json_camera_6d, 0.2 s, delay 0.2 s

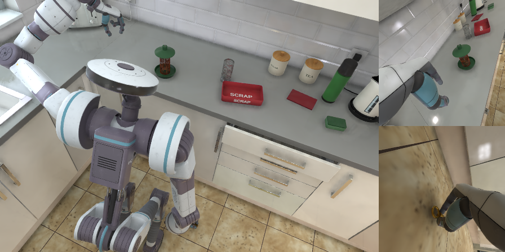R 45 709 1931, 51 72 46, 48 -69 54, 1, tips 21 43 152, 24 74 154, 9 55 79. L -405 -514 1465, -5 65 76, -87 34 -35, 24, tips 21 -28 154, 22 -89 155, 9 -54 93. Camera 1958, 6 -64 -76
{"right": {"position": [0.045, 0.709, 1.931], "rotation": [-0.711, 0.059, 0.701, 0.480, -0.687, 0.545], "gripper": 0.001, "thumb": [0.021, 0.043, 0.152], "index": [0.024, 0.074, 0.154], "middle": [0.009, 0.055, 0.079]}, "left": {"position": [-0.405, -0.514, 1.465], "rotation": [0.487, 0.682, -0.546, -0.872, 0.342, -0.350], "gripper": 0.024, "thumb": [0.021, -0.028, 0.154], "index": [0.022, -0.089, 0.155], "middle": [0.009, -0.054, 0.093]}}

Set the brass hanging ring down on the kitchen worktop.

{"right": {"position": [0.070, 0.665, 1.878], "rotation": [-0.682, 0.005, 0.732, 0.458, -0.777, 0.431], "gripper": 0.000, "thumb": [0.024, 0.062, 0.146], "index": [0.027, 0.055, 0.147], "middle": [0.009, 0.055, 0.079]}, "left": {"position": [-0.404, -0.514, 1.465], "rotation": [0.487, 0.682, -0.546, -0.872, 0.342, -0.350], "gripper": 0.024, "thumb": [0.021, -0.028, 0.154], "index": [0.022, -0.089, 0.155], "middle": [0.009, -0.054, 0.093]}}
